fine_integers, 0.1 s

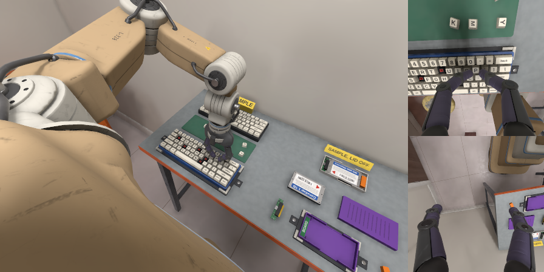R 326 -426 220, 0 0 -100, 0 100 0, 126, tips 0 -74 146, 0 74 147. L 330 282 54, 0 0 -100, 22 -98 0, 10, tips 0 13 146, 0 -13 147. Base. Head 48 50. Camera 69 57 571, 43 48 -77, 74 -67 0
32643,-42619,21996,-13,-31397,-15,12610,0,-7438,14612,0,7363,14674,32980,28191,5420,31186,3459,11,1035,0,1345,14648,0,-1350,14678,0,0,0,8369,8742

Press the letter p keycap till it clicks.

32642,-42629,21990,-13,-31387,3,12610,0,-7436,14613,0,7360,14675,33093,28183,5551,31189,3454,4,0,0,745,14648,0,-865,14697,-2,0,1,8350,8732
